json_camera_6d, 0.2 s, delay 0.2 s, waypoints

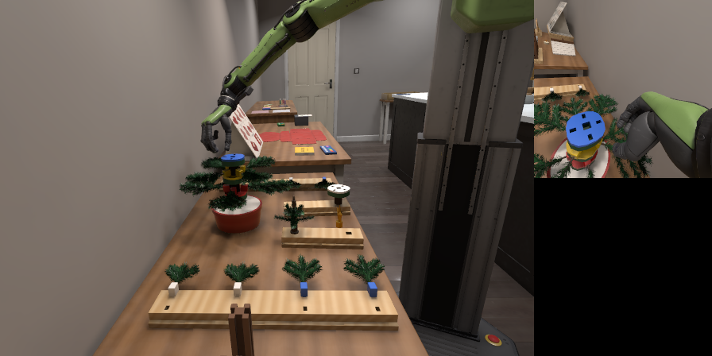R -148 -96 936, 18 98 9, -81 19 -56, 27, tips 15 25 124, 24 67 126, 6 67 125, -10 40 66. Base. Camera 1170, -5 -94 -32
{"arm": {"position": [-0.148, -0.096, 0.936], "rotation": [0.566, -0.029, -0.824, -0.805, 0.194, -0.560], "gripper": 0.027, "thumb": [0.015, 0.025, 0.124], "index": [0.024, 0.067, 0.126], "middle": [0.006, 0.067, 0.125], "ring": [-0.010, 0.040, 0.066]}, "base": [0.000, 0.000, 0.000]}

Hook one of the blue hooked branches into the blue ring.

{"arm": {"position": [-0.148, -0.096, 0.936], "rotation": [0.566, -0.035, -0.824, -0.805, 0.194, -0.561], "gripper": 0.026, "thumb": [0.015, 0.026, 0.124], "index": [0.024, 0.067, 0.126], "middle": [0.007, 0.068, 0.125], "ring": [-0.010, 0.040, 0.064]}, "base": [0.000, 0.000, -0.049]}
